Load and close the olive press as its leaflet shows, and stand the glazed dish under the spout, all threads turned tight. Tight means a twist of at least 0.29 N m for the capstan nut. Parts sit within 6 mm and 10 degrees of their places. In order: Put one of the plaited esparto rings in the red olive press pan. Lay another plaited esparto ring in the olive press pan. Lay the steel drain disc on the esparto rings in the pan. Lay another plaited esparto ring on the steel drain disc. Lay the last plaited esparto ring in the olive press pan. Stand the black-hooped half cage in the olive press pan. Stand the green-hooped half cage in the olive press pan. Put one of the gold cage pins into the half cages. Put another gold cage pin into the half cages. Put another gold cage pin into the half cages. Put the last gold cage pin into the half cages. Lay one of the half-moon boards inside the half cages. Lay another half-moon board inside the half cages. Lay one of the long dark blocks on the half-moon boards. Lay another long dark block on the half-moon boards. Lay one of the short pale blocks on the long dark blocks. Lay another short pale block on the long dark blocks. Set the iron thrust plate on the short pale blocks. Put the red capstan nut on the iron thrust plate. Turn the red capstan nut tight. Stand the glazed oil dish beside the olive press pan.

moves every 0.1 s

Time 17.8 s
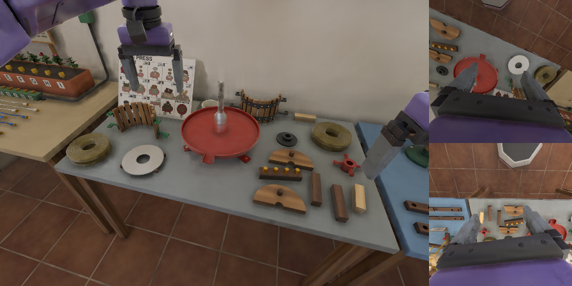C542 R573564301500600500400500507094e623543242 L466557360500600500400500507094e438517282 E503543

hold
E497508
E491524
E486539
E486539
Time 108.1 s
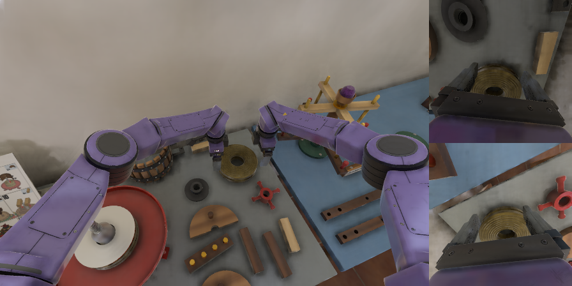C552 R545671369500600500510500401094e584583302 L500672364500600500490500600094e446584308 E500552

R498518499 L502518500
R499516500 L501516500
R499516499 L501517500
R499516500 L501516501
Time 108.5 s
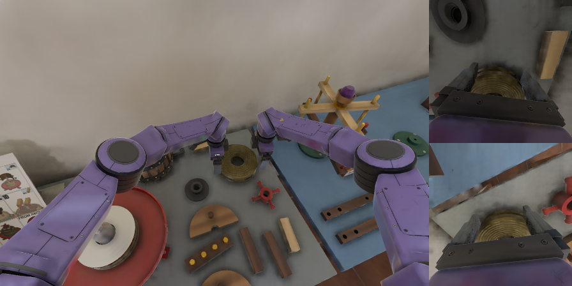C552 R545678369499600500510500401094e582587303 L500678365500600500490500600094e450588306 E500552

R496513500 L504513500
R493508499 L507507501
R490503499 L509503501
R490500499 L510501501
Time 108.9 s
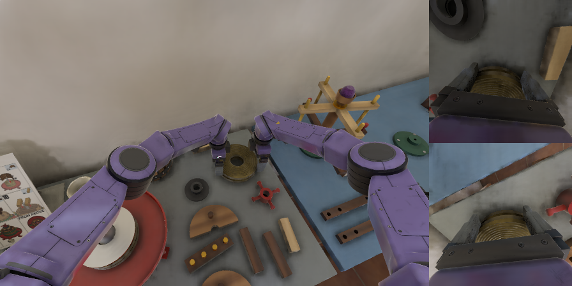C552 R543680369500600500511500401094e579589303 L502680365500600500490500600094e454592304 E500552

R491500499 L508500501
L508501500
L507501500500499499500
R493501499500501501500
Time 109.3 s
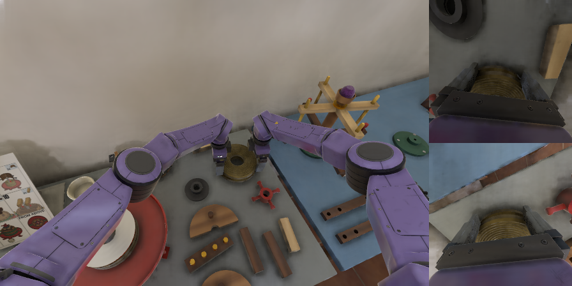C552 R542680369501600500511500401094e579589303 L503680366499600500491500600094e457593303 E500552

hold
hold
R493491499 L506491499
R493482498 L505481498
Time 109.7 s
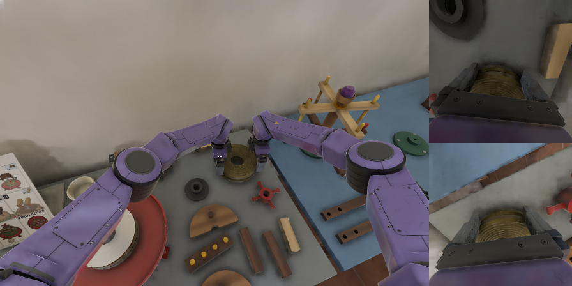C552 R542679369501600500511500401094e578588303 L503679365499600500491500600094e457592303 E500552

R490470493 L502469494
R487463485500502502500 L499463487500500499500
R483455476500503502500e525475495 L494455479
R479449470e526474493 L491449473500501498500
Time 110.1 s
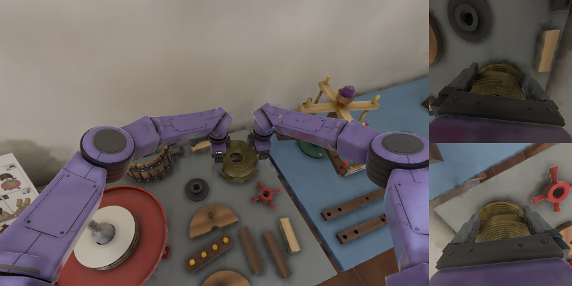C552 R540666364501600500509500400094e585581302 L500667361498600501492499600094e446581308 E500552

R477445467500503501500e524471492 L489445469499501498500
R477444466500503501500e519470493 L488443468499501498500
R477444465499503502500 L488443468499501498500
R477444465499503502500 L488443468499501498500
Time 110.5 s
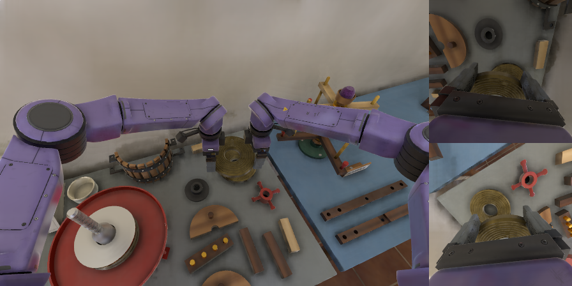C552 R533648353501600501506501400094e593571299 L494648350499600501495499600094e429566309 E500552

R478445464499503502500 L488444468499501499500
R478445465 L488444468499501499500
R477444465500503502500 L488444469498501498500
R478444465500503502500 L488444469498501498500
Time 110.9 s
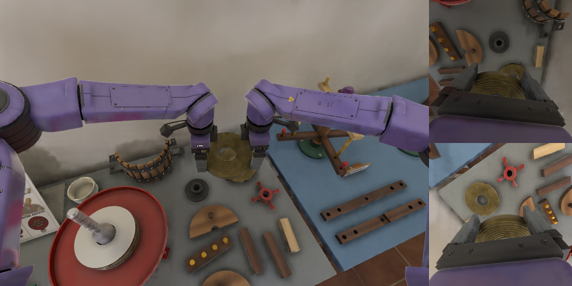C552 R527629341501600500503500400094e596562297 L488630340499600501498499600094e417553304 E500552

R478444465500503502500 L488443469499501498500
R478445465500503502500 L488444468499501499500
R479447467 L489446470499501498500
R480451469500502501500 L490450472499501498500
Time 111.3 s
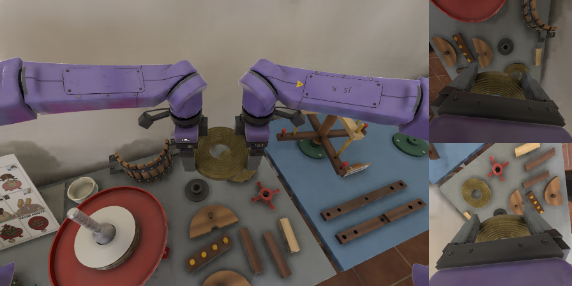C552 R521611330501600500500500400094e597553294 L482611330499600501501499600094e408543297 E500552

R482459475500502501500 L492459477
R485470481 L495469483499500499500
R490482488500501502500 L499482490
L503491495
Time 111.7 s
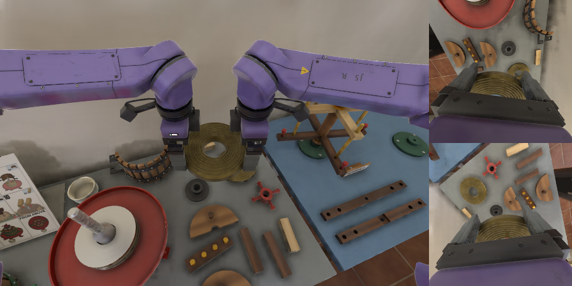C552 R518601324502600500499500400094e596547293 L479601324499600501502499600094e403538292 E500552

hold
hold
hold
hold
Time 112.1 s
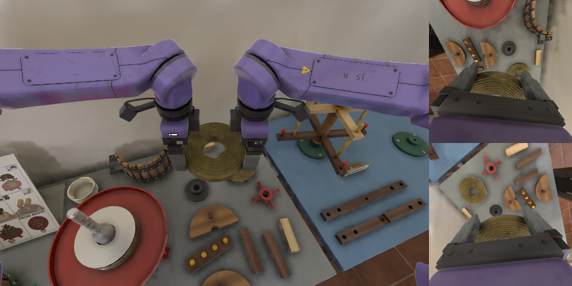C552 R518601323501600500499500400094e595547293 L479601324498600500502500600094e403537292 E500552

hold
B500500501
B500500504
B500500507
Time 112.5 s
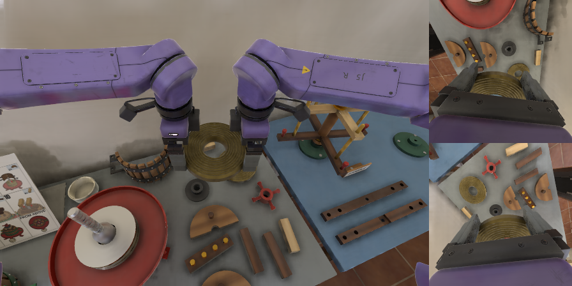C552 R518601323501600500499500400094e595547292 L479601324498600500502500600094e403537292 E500552

B501500510
B501500512
B501500514
B500500516
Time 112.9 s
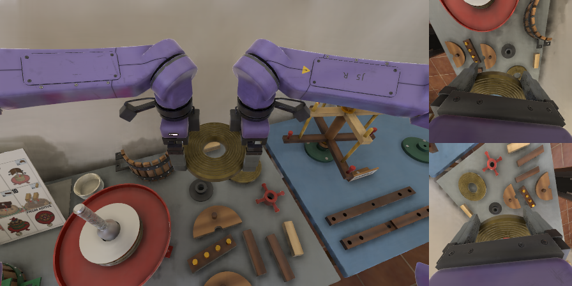C552 R518601323501600500499500400094e596547292 L479601324498600500502500600094e403537292 E500552

B500500517
B500500518
B501500518
B501500518
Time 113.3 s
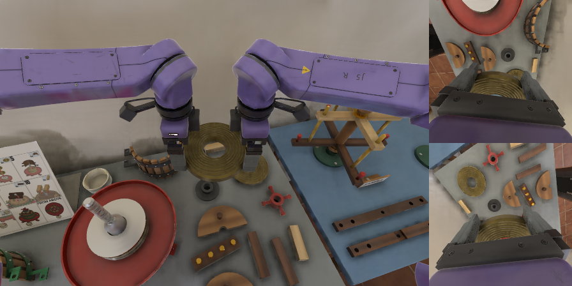C552 R518601323501600500499500400094e596547292 L479601324498600500502500600094e403537292 E500552

B501500517
B501500515
B501500514
B500500512
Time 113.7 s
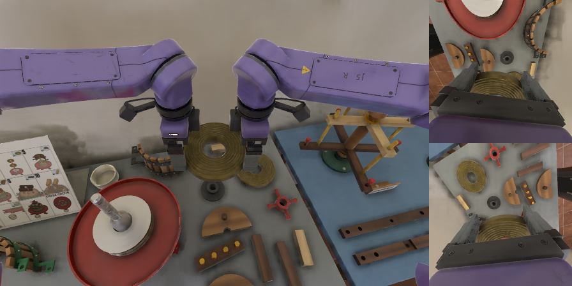C552 R518601323501600500499500400094e596547292 L479601324498600500502500600094e403537292 E500552

B500500510
B500500507
B500500505
hold
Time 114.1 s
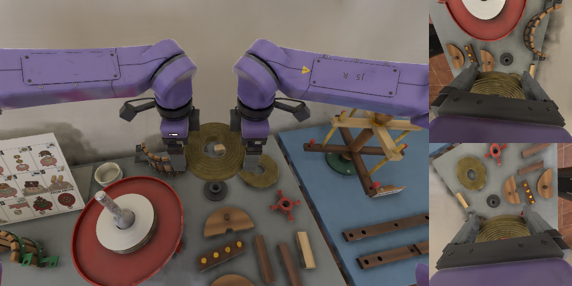C552 R518601323501600500499500400094e596547293 L479601324498600500502500600094e403537292 E500552

B500500502
B501500504
B501500507
B500500510
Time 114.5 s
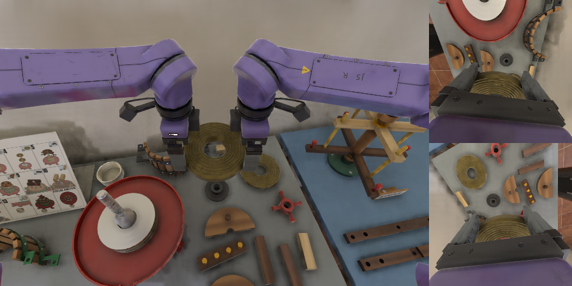C552 R518601323501600500499500400094e596547292 L479601324498600500502500600094e403537292 E500552

B500500512
B501500514
B501500516
B500500517
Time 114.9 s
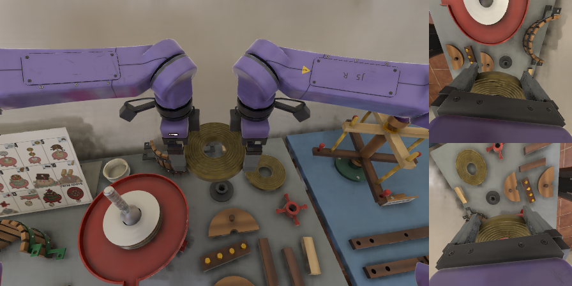C552 R518601323501600500499500400094e596547292 L479601324498600500502500600094e403537292 E500552

B500500518
B501500518
B501500518
B501500517
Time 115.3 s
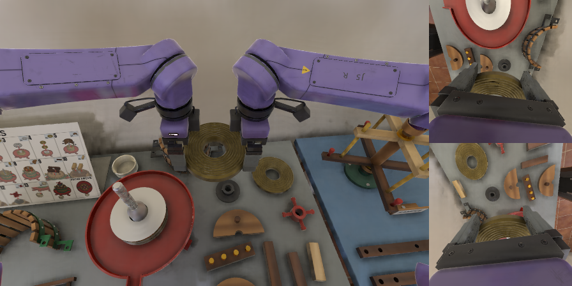C552 R518601323501600500499500400094e596547292 L479601324498600500502500600094e403537292 E500552

B501500515
B501500514
B500500512
B500500510
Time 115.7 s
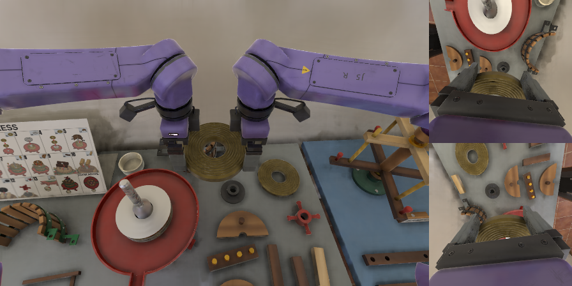C552 R518601323501600500499500400094e596547292 L479601324498600500502500600094e403537292 E500552

B500500507
hold
B500500502
B500500504
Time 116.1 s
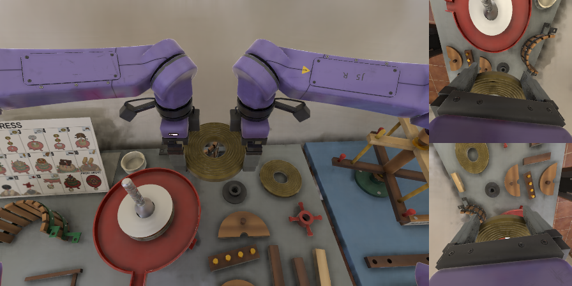C552 R518601323501600500499500400094e595547293 L479601324498600500502500600094e403537292 E500552

B500500509
B501500513
B501500514
B501500512
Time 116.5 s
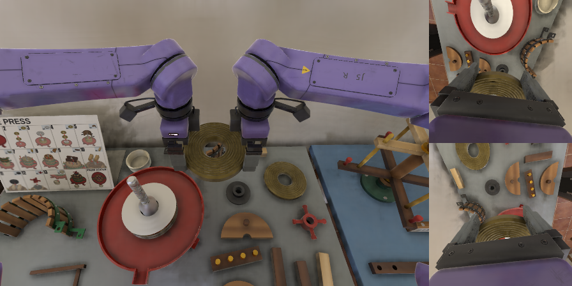C552 R518601323501600500499500400094e596547292 L479601324498600500502500600094e403537292 E500552

B500500508
hold
hold
hold
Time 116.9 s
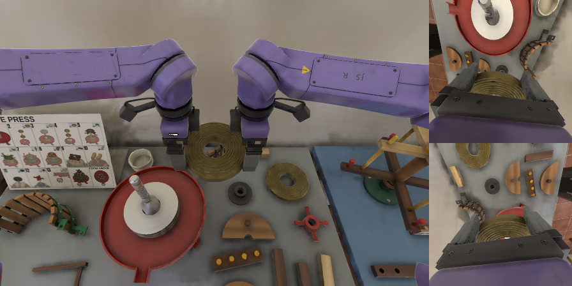C552 R518601323501600500499500400094e595547293 L479601324498600500502500600094e403537292 E500552

hold
hold
R487499499 L495499496
R477498496501498502500 L486499493500498498500
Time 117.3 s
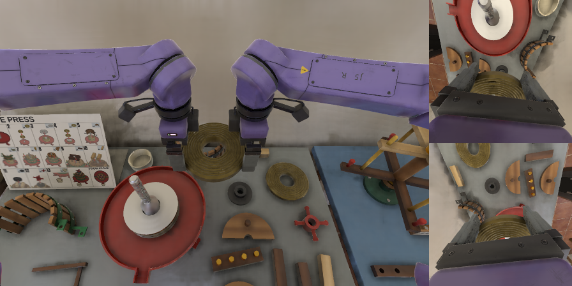C552 R516601323501600500500500400094e595547293 L477601324498600500502500600094e402537291 E500552

R463498494501497502500 L472498488500496498500
R452498491501496501500 L461498486500495498500
R444499489501495501500 L452498484500494498500
R440499488501495501500 L448499483499494498500
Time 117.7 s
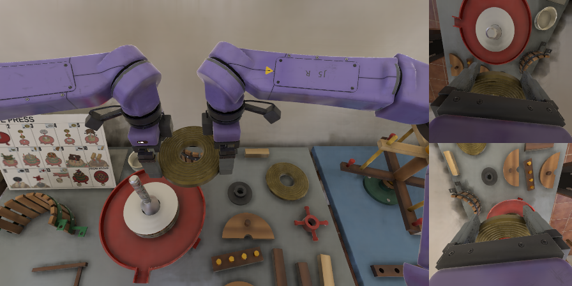C552 R502601321502600500504500400094e584546298 L463601319499600501497499600094e390539283 E500552

R438500487500494502500 L446499482499493499500
R438500487500494502500 L447499481499493499500
R439501487501494502500 L447501481500493499500
R441502487501494502500 L449502482500493499500
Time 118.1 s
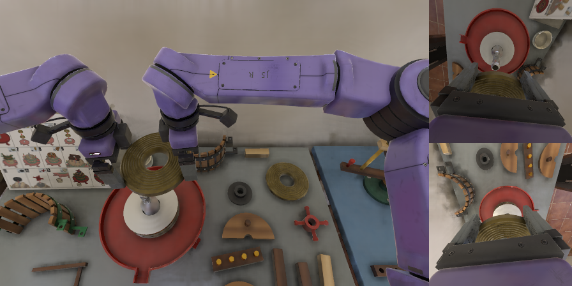C552 R481601317502600500511499401094e565545302 L443601313499600501491499600094e375546268 E500552

R448505489501495503500 L456504485500493499500
R457506490501495503500 L465505488499494499500
R471510493 L479509492
R483512496 L491512496
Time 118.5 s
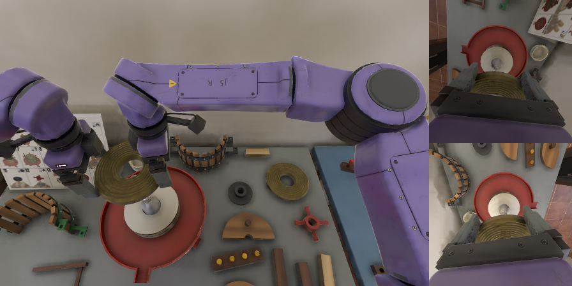C552 R469604315502600500515499401094e552547303 L430604309499600501486499599094e368557255 E500552

R491510498 L499510498
hold
hold
hold
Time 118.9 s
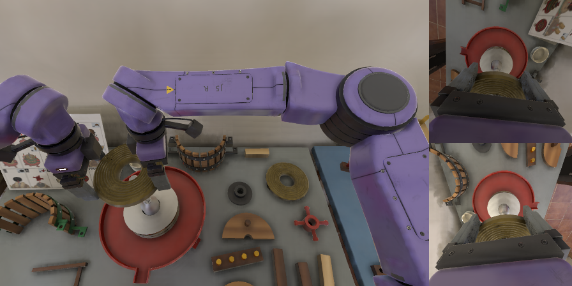C552 R468606315501600500516499401094e550548303 L429606309499600501485499599094e366559254 E500552

hold
hold
R496499499
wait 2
R496508498 L504508498
R496517497 L503518498
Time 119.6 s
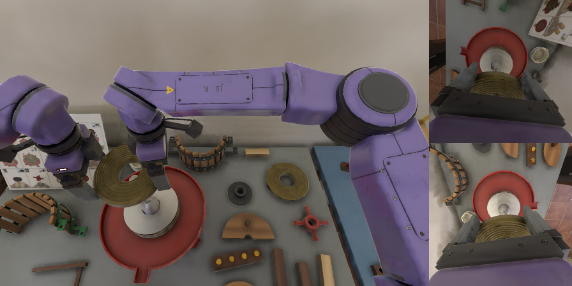C552 R468607315501600500516499401094e550549304 L429607309499600501485499599094e366559254 E500552

R496529497 L503530498
R495536498 L503537498
R496546499 L503546499
R496553499 L504553498
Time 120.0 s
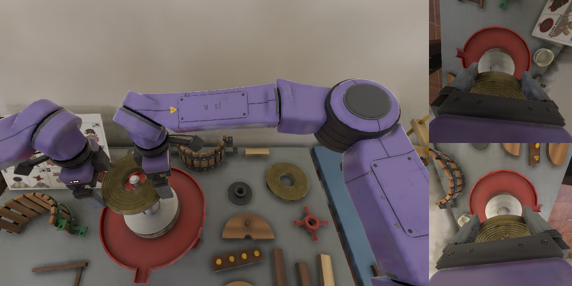C552 R468619314501600500516499401094e550555305 L429619309499600501485499599094e366562254 E500552

R496556499 L504557499
R496555499 L504556499
R496548499 L504548499
R496540499 L504540498
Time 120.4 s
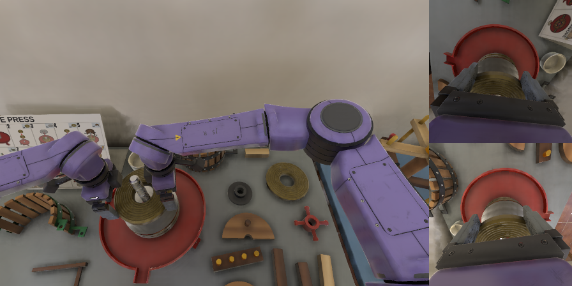C552 R468639314501600499516499401094e549566307 L429639309499600500485499599094e366565257 E500552

R496533499 L504532498
R496528499 L504528498
R496524499 L504524499
R496521499 L504521499
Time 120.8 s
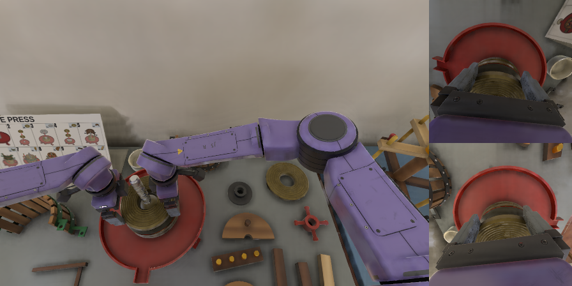C552 R467650315501600500516499401094e547573307 L429650309499600500485499599094e367566261 E500552

R496517499 L504517499
R496513499 L504513499
R496507499 L504507499
hold
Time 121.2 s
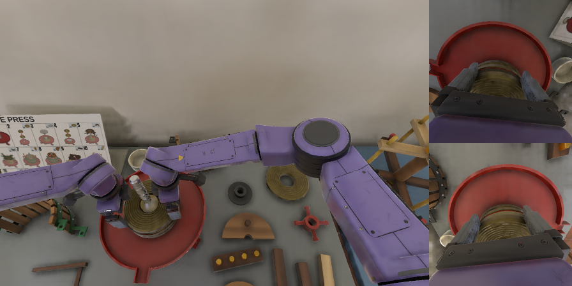C552 R467656314501600500516500401094e547576307 L429656309499600501485499599094e368566263 E500552

hold
hold
hold
R503500500 L498500499
R509498501 L492499498
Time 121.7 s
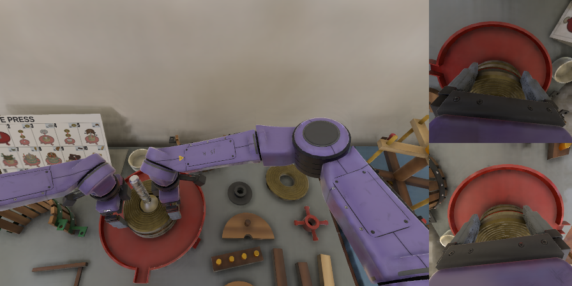C552 R468656314500600500516500401094e547576307 L429656308500600500485500599094e368566262 E500552

R513491502 L488493497
R514482502500499500500 L488484497
R519475502500497500500 L490474498500505500500
R528472501500493500500 L491468501500511500500
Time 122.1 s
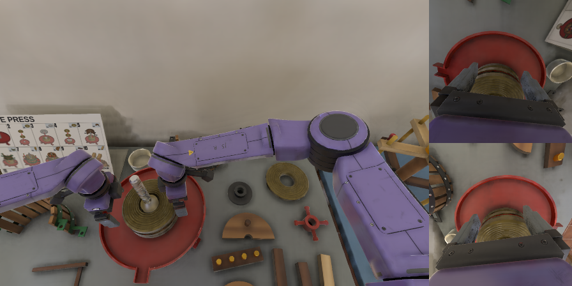C552 R474649315500600500518500402094e553572308 L424650308500600500488500599094e366569255 E500552

R542472501500488500500 L493464504500522500500
R554472501500484500500 L494462507500530501500
R561473501500481499500 L494460508500536501500
R563473500500480499500 L494460508500538501500
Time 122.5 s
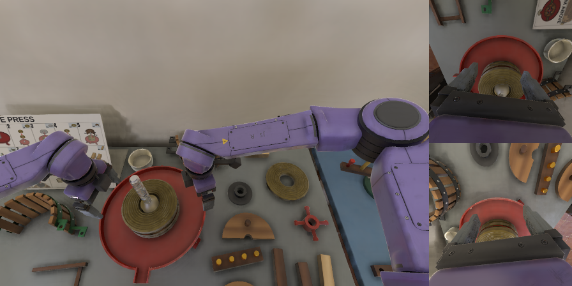C552 R492639315499600501537501407094e570564306 L422636310500600501524499597094e364569250 E500552

R563473500499479499500 L493460508500538500500
R563473500499479499500 L493461508500538500500
R563473500499480499500 L493461508499538501500
R563473500500480499500 L493461508500538501500
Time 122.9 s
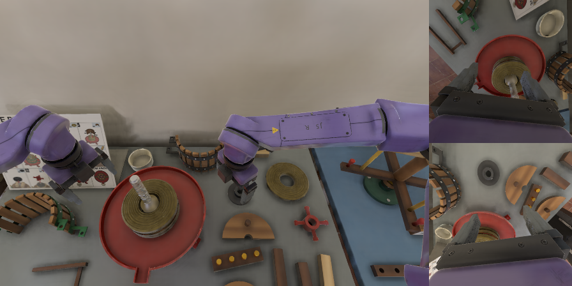C552 R514630315499600501559501419094e592557298 L419622313500600500565500576094e364567249 E500552

R564473500500480499500 L494461508500538501500
R564473501500480499500 L494461508500537500500
R563473500499480499500 L493462507500536500500
R563473500499480499500 L493464507500534500500
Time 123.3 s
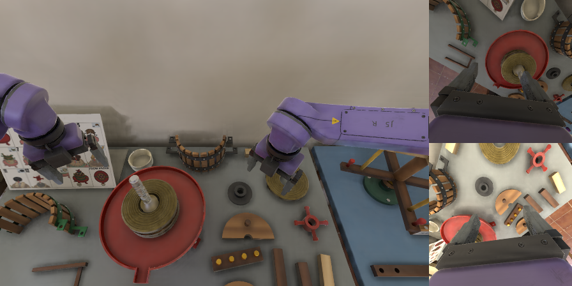C552 R536620315499600501577502436094e610552283 L417608316501600500592499539094e365563250 E500552

R563473500499479499500 L495471506500528501500
R563473500499479499500 L497479504500521501500
R563473501500479499500 L498488502500512500500
R563473501500480499500 L499495501
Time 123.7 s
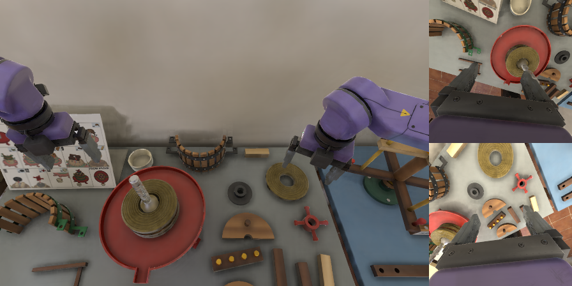C552 R558611315499600501591502458094e623554264 L416601317500600501599500516094e365560251 E500552

R561474501500481498500
R558476500499482498500
R548480500499485499500
R536485500499489499500
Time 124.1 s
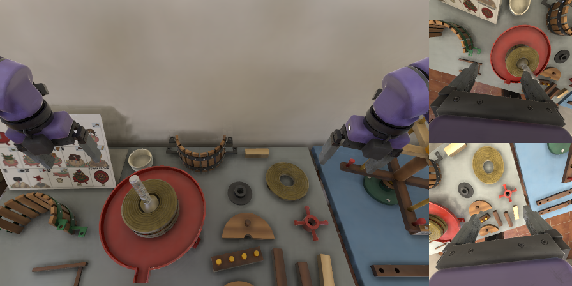C552 R577602315499600501597501477094e629560250 L416601317501600501599499516094e365560251 E500552

R521492501500493499500
R509496501
hold
hold
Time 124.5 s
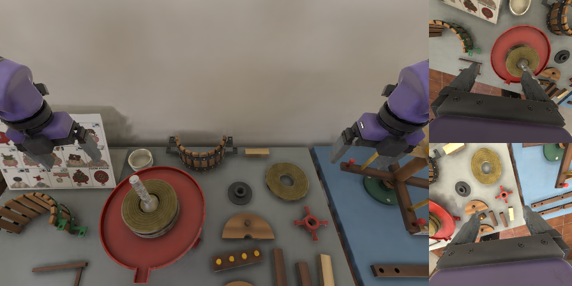C552 R581601315499600501598501482094e630562248 L416601317501600501599499516094e365560251 E500552

hold
hold
B500500491
B500500475
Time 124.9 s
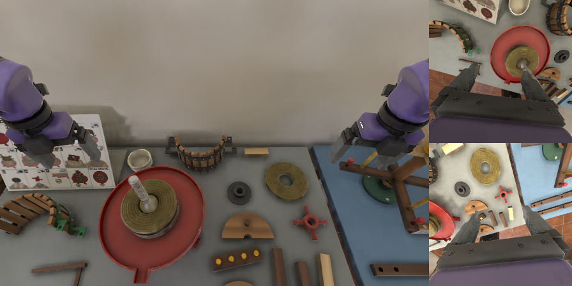C552 R581601315500600501598500481094e630562249 L416601317501600501599499516094e365560250 E500552

R501500499 B500500456
L502499501 B500500442
R503501499 L503499501499501501500 B500500433
B500500429
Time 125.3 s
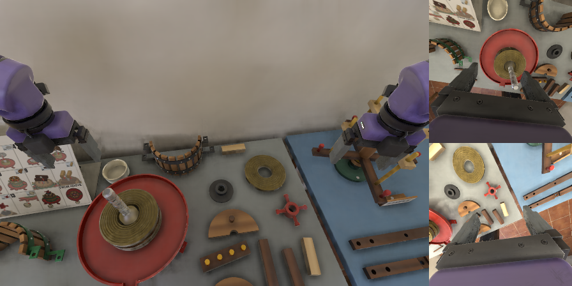C552 R581601314500600501598500481094e629562251 L416601318500600500599500515094e365559248 E500552

R501500499500501500500 B500500432
B500500440
B500500454
R499499500 B500500470
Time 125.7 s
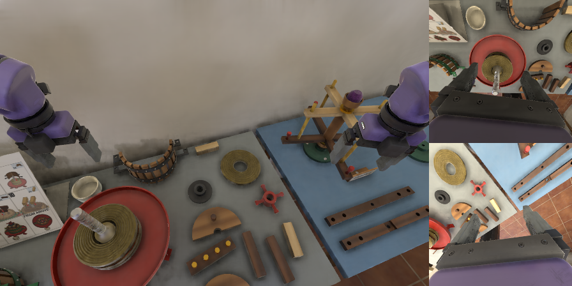C552 R581601314500600501598501481094e629562249 L416601318500600500599500515094e365559251 E500552

R498500501 L499500499
R498500502499499500500 L498500499
R498500501
hold
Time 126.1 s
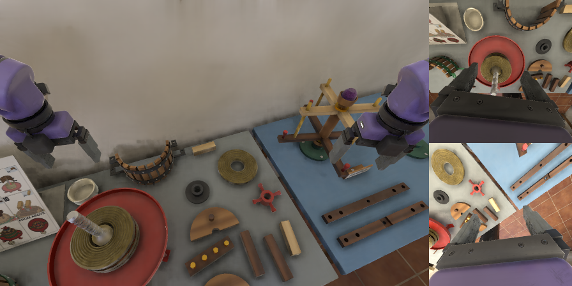C552 R581601315500600500598500481094e630562248 L416601317500600500599500515094e366559252 E500552

L500500500501499500500
hold
hold
hold
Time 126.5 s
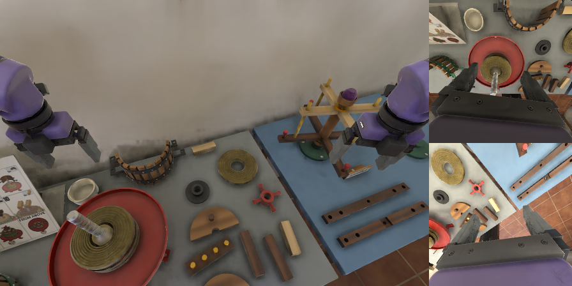C552 R581601315500600500598500481094e630562248 L416601318500600501599500516094e365560252 E500552

R490504502500504500500 L507506505500496500500
R480510504500508500500 L517512510500491500500
R465517507500513500500 L531521517500484500500
R455522509500517500500 L540528523500479500500
